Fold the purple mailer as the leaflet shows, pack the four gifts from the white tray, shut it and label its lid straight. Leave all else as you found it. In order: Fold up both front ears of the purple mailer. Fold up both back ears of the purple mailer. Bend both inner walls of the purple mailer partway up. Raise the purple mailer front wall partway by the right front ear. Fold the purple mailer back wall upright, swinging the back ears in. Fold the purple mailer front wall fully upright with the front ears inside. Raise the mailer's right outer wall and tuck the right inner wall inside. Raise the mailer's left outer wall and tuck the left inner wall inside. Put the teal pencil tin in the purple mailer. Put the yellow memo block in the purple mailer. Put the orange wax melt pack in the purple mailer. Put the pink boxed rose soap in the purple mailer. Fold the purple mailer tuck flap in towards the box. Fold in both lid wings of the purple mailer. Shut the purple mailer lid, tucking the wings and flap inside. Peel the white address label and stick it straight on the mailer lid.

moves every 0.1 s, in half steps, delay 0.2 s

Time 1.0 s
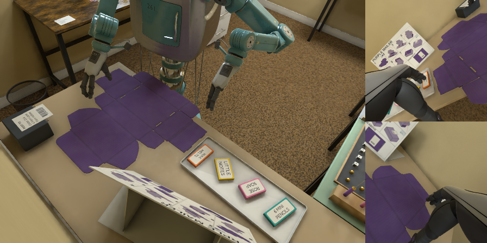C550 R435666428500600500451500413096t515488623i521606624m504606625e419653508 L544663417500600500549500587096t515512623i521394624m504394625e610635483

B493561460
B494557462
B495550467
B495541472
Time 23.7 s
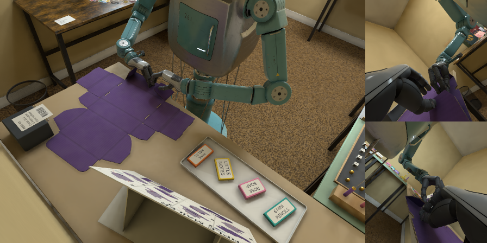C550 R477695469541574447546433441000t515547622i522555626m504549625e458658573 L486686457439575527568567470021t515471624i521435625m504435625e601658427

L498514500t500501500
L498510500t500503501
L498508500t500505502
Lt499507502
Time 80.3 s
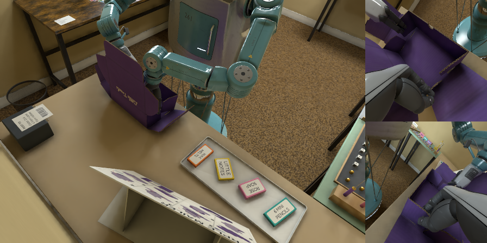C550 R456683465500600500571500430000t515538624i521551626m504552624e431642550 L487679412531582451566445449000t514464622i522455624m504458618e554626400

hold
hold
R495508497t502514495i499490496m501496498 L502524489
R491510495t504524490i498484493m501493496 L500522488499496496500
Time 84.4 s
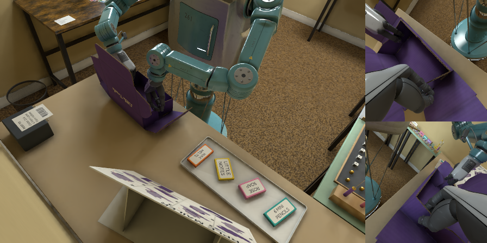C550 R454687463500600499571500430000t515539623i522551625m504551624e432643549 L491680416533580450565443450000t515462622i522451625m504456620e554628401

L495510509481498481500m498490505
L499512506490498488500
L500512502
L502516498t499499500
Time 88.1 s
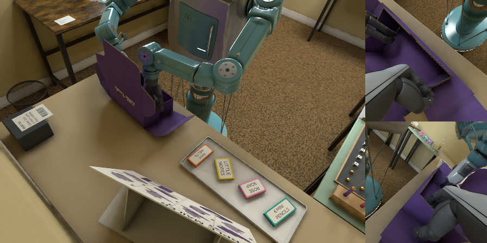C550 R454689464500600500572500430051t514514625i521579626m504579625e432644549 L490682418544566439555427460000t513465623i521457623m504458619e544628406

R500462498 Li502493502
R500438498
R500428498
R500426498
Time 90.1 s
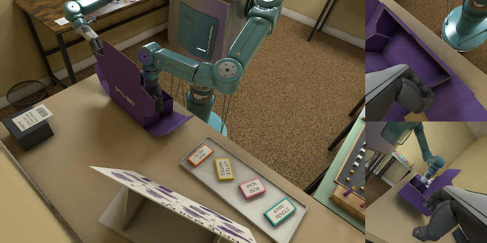C550 R418678488527590466556457429051t514514625i521579626m504579625e433637572 L490682418544566440556427460000t513465623i521457623m504458619e544628406

Li502492502
Li502492502
Li502491502
Li502491502
Li502491502
R500500500 Li502491502
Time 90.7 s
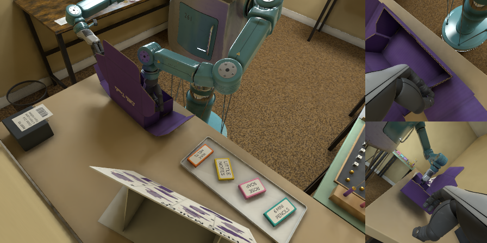C550 R418679488526591467557458429051t514514625i521579626m504579625e433637572 L490682418544566440555427460000t513465623i521457623m504458619e544628406

Li502491502
Li502491502
Li502491502
Li502491502
R499500496 Li502491502
R513490484 Li502491502
R531478466 Li502491502
R541472455 Li502491502
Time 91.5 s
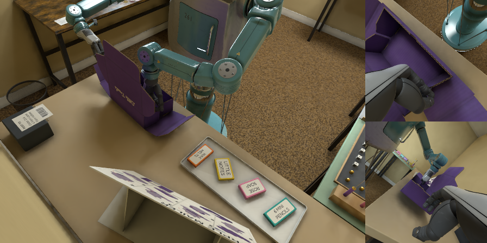C550 R418679488526591467557458429051t514514625i521579626m504579625e433637573 L490682418544566439555427460000t513465623i521457623m504458619e544628406

R543472452 Li502491502
R545474452e494500487 Li502491502
R545478452 Li502491502
R545484452 Li502491502
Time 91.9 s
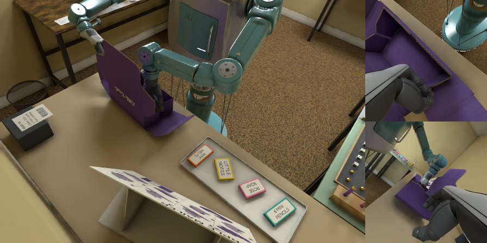C550 R426674480526591467557458429051t514514625i521579626m504579625e433638571 L490682418544566439555427460000t513465623i521457623m504458619e544628406

R546490450 Li502491502
R546498450502500502500m500500501 Li503491502
R545506452505500503500 Li503491502
R541510457512500510500 Li502491502
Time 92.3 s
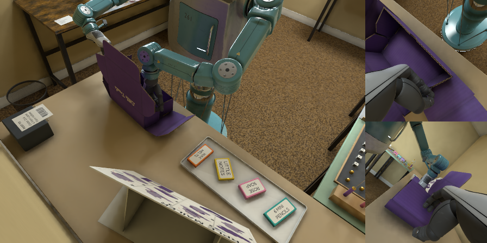C550 R436670470526591467557458429050t514514625i521579626m504579625e432639567 L490682418544566439555427460000t513465623i521457623m504458619e544628406

R540512459521500517500 Li502491502
R534514462526500520500 Li502491502
R531520464526500520500 Li502491502
R526524471528500522500 Li502491502
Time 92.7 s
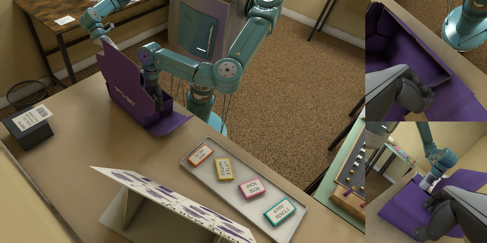C550 R445672462519595476559469426050t515514625i521579625m504579626e431641558 L490682418544566440555427460000t513465623i521457623m504458619e544628406

R520530476528500522500m500500499 Li503491502
R513538484521500517500m500502500 Li503491502
R507544491512500510500 Li503491502
R502534498m500502501 Li502490502
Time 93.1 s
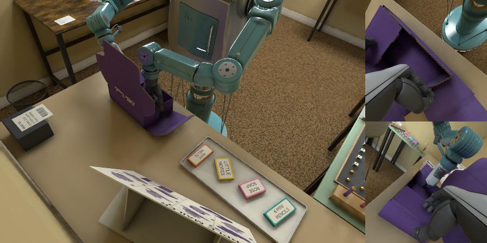C550 R450677456503600496562496422050t515514625i521579626m504578625e430641543 L490682418544566439556427460000t513465623i521457623m504458619e544628406

Li502490502
R498504498 Li502490502
Li503490502
Li503490502
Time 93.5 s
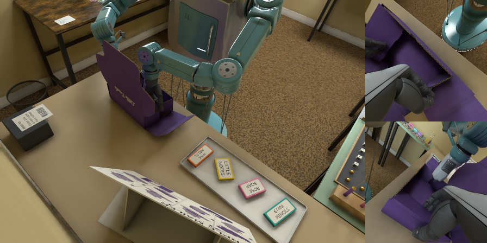C550 R451682455500600500563500422051t515514625i521579626m504580625e430642543 L490682418544566440556427460000t513465623i521457623m504458619e544628406

R498502498t501505500i500495500 Li503490502
R496506501 Li502490502
R494508501t500505500i500495500 Li502490502
R494510501502498500500t500505500i500500499 Li502490502
R492510503t500504500i500500499 Li503490502
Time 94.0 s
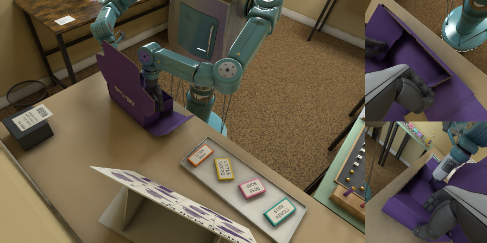C550 R450683456500600499563500422046t515518625i521577626m504581626e430642543 L490682418544566440556427460000t513465623i521457623m504458619e544628406

R492510503t500504500 Li503490502
R492510503500498502500t500504500i500500501 Li503490502
R492510501t500504500i500500501m500499500 Li502490502
R492510501t500504499 Li502490502
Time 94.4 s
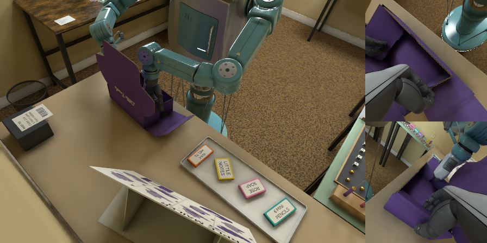C550 R449684456500600500564500423043t515522625i521579625m504582626e431642543 L490682418544566440556427460000t513465623i522457623m504458619e544628406

R494508501502498500500t500504500 Li502490502
R494508501t500504500 Li503490502
R494508501 Li503490502
R494508503500498500500t500503500 Li503490502
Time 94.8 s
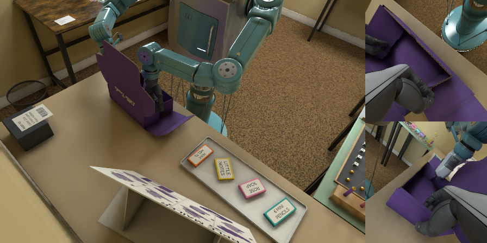C550 R448685457500600500565500424039t515527624i521580626m504582626e431642544 L490682418544566440556427460000t513465623i521457623m504458619e544628406

R494508503t500503500 Li503490502
R494508501t500503500 Li502490502
R494510501t499503500 Li502490502
R494508501500498500500t499503500 Li502490502
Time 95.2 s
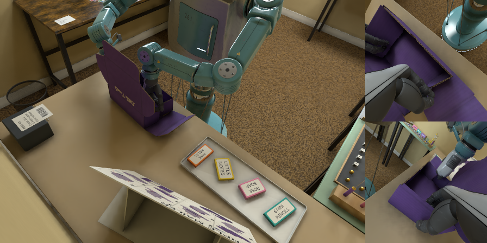C550 R447687458500600500566500425035t516530625i521580626m504582626e431642544 L490682418544566440556427460000t513465623i522457623m504458619e544628406

R494506501t500503500 Li503490502
Rt500503500i500499500 Li503490502
Rt500503500i500500499 Li503490502
Rt500503500 Li503490502
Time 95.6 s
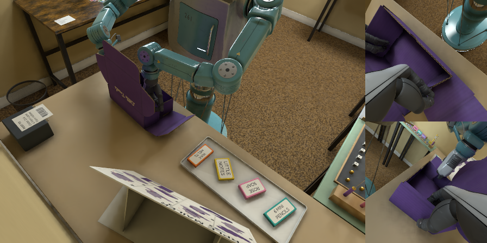C550 R447687458500600499567499425032t515534625i521581626m504582626e431643545 L490682418544566440556427460000t513465623i521457623m504458619e544628406

Rt500503500 Li502490502
Rt500503500 Li502490502
Rt500503500 Li502490502
Rt500503500 Li503490502
Rt500503500 Li503490502
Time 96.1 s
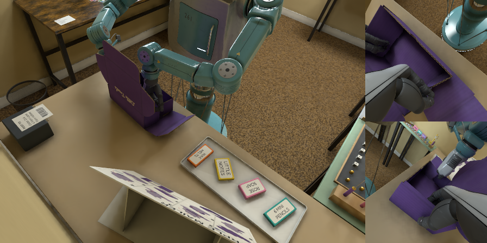C550 R447688458500600499567499425029t515538625i522582625m504583626e431643545 L490682418544566440556427460000t513465623i521457623m504458619e544628406

Rt500504500 Li503490502
Rt500504498i499496500m500497499 Li503490502
Rt501513494i499489499m500493498 Li503490502
R498506500t503522489i499482498m500489498 Li502490502
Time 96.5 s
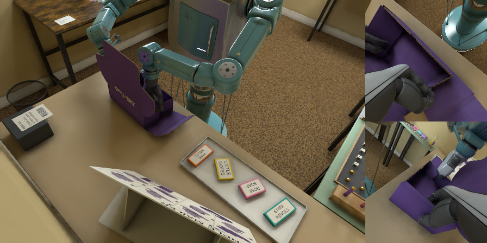C550 R447688458500600499567499425026t515542625i522582625m504583626e431643545 L490682418544566440556427460000t513465623i522457623m504458619e544628406

R498508500t503525487i499480497m500488498 Li502490502
R498510498t503523488 Li502490502
R500514498 Li503490502
R501518496 Li503490502
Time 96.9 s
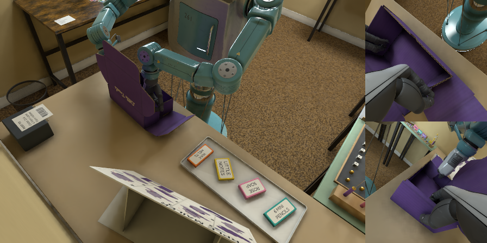C550 R446689458500600500566500425016t515546622i521576625m504578625e431643545 L490682418544566440555427460000t513465623i521457623m504458619e544628406

R501522496t503520490i500485497 Li503490502
R503524495 Li503490502
Li503490502
Li503490502
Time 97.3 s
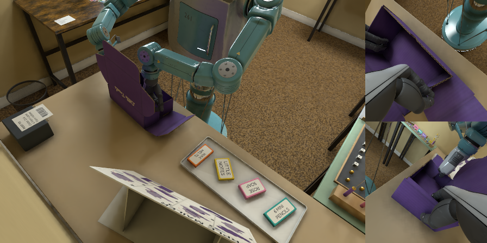C550 R446690459500600499566499425009t516548621i521572624m504574624e431643545 L490682418544566439556427460000t513465623i522457623m504458619e544628406

Li502490502
Li502490502
Li503489503m497489506
L507494495t499499499i503487503m497487507
L506462497t499507500i504482504m497481507
R504516497t503520490i499488497m500496499 L497438505507500503500t499515500i503476502m498479505
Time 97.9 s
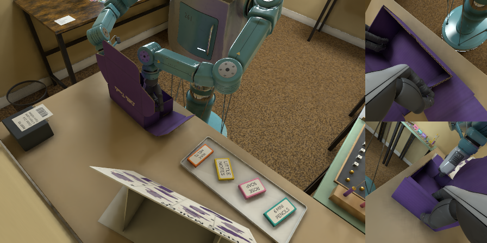C550 R446690459500600499566499425008t516548621i521570624m504572624e431643545 L490682418544566439556427460000t513465623i521457623m504458619e544628406

Rt503516492i499487497m500495499 L487430518514502510500t500514501i501480501m500485501
L479450532521502517500t501508501i499490498m501490500
L474474539526502520500t501501501i499495499m501495501
L472490541528502522500i498499499m501498500
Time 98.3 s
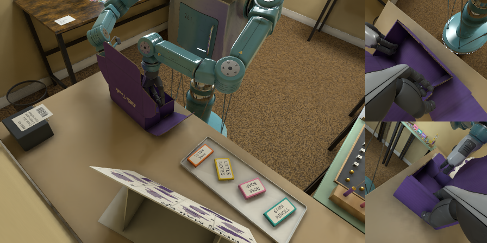C550 R446691458500600499566499425004t515553620i521571624m504573624e431644545 L490671420542571443557431456025t512476623i525435627m502436625e545624404

L472494541530502521500t501498501m501500500
L473496543530502523500t501498501i499501500
L470496541530502523500t501498500i499501500m501501500
L472498541530504523500t501498500
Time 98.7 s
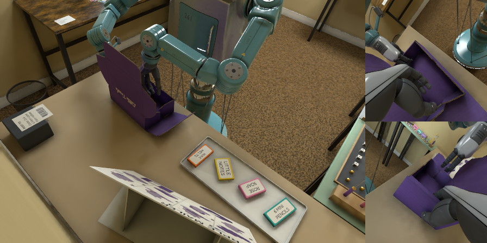C550 R446691458500600499566499425004t515553620i521571624m504573624e431644545 L484668429529586458566450443031t513477624i523431626m503431625e547626404

L472498541530504523500
L473498543528502524500t501499500
Rt503515493i500486497m500494499 L472498541528502524500i500501500
L472500541530502523500t501499500
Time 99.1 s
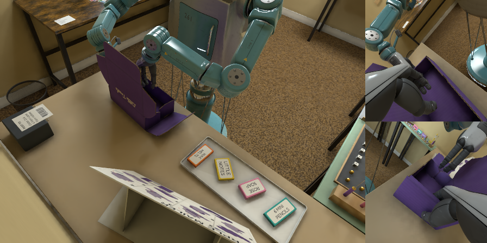C550 R446691458500600499566499425004t515553620i521571624m504573624e431644545 L477667439512597478571475434028t514475624i522432626m504432625e550632405

L472500541530504521500
L472500541530504521500
L472500541530502523500
L472504541528502524500
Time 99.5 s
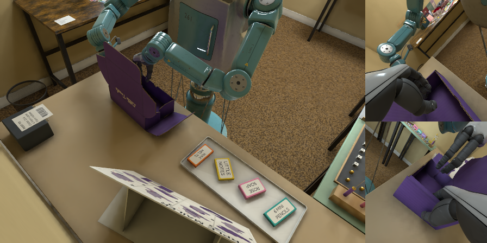C550 R446690458500600499566499425004t515553620i521571624m504573624e431644545 L471667449496600498571502430027t515474624i522432626m504432625e553638408

L471508543528502524500
L474524537523502518500
L480540526516500512500
L488534514
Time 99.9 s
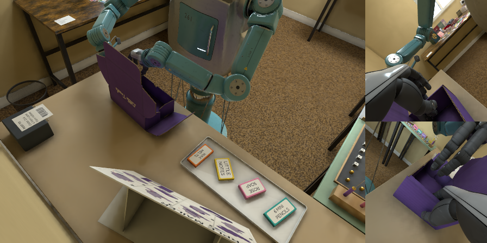C550 R446690458500600499566499425004t516553620i521571624m504573624e431644545 L464668460478595522567531432027t515474624i522433626m504432625e556648416

L495516505502500502500
L498504500
hold
hold
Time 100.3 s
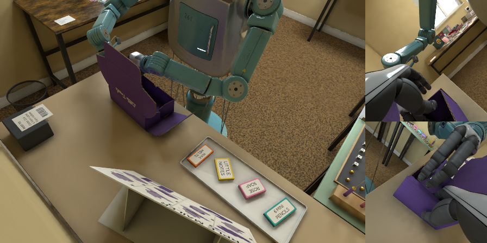C550 R446690458500600499566499425004t516553620i521571624m504573624e431644545 L462673463475593527566537434027t515474624i522433626m504432625e556651418

L503506495
L507510491
L508512488500502500500
L508512488
L505512491
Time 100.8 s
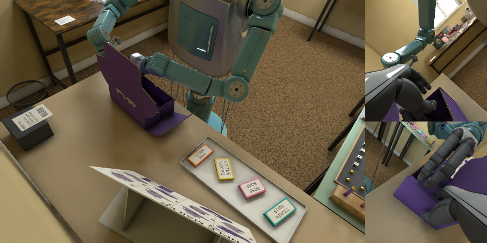C550 R446691458500600499566499425004t516553620i521571624m504573624e431644545 L463674462474593527565537434027t515474624i522433626m504432625e557651418

L501514496
L500514500
Rt502514493i499486496m500494498 L500516500
L500522500i499501499
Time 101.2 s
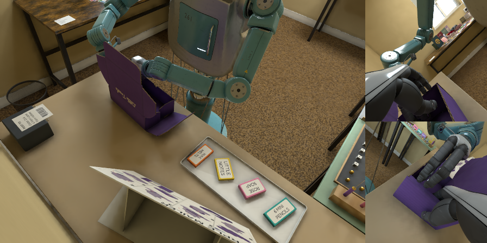C550 R446690458500600499566499425004t516553620i521571624m504573624e431643545 L464676461474593527565537433027t515474624i522432626m504433625e559651418

L500526500
L500532500
L500536500
L500540498
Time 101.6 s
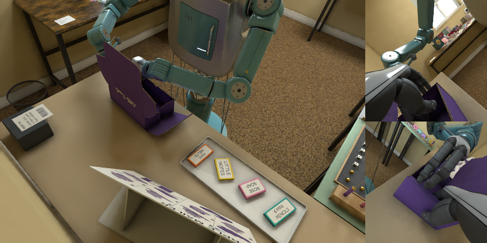C550 R446691458500600499566499425004t515553621i521570624m504572624e432643545 L464677461473592528564539434027t515474624i521432625m504432625e559652418

L502542498
L502542498i499504500
L502542498i499505501m501502502
Lm501503502
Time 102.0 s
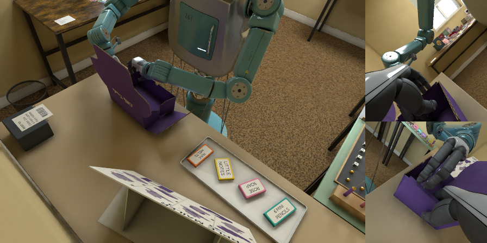C550 R446691458500600499566499425004t515552621i520570624m504572624e432644545 L463677461471591529563541434029t515474624i521430625m504431624e560652419

Li499507500m501504501
Rt504517491i500488497 Li500512498m500501499
Li500518497
L503536495i500521497
